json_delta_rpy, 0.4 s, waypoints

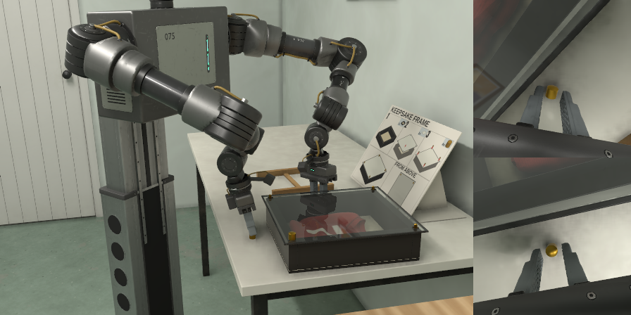R 289 47 32, 15 16 -98, 71 -70 0, 29. L 358 308 37, 6 -2 -100, -96 26 -6, 25. Base. Camera 1066 -993 639, -59 75 -29, 79 61 -4

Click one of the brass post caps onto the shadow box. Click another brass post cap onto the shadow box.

{"right": {"position": {"x": -0.4, "y": 0.3, "z": -17.1}, "rotation": {"roll": -0.1, "pitch": 0.0, "yaw": 0.0}}, "left": {"position": {"x": 1.1, "y": -0.2, "z": -21.9}}}
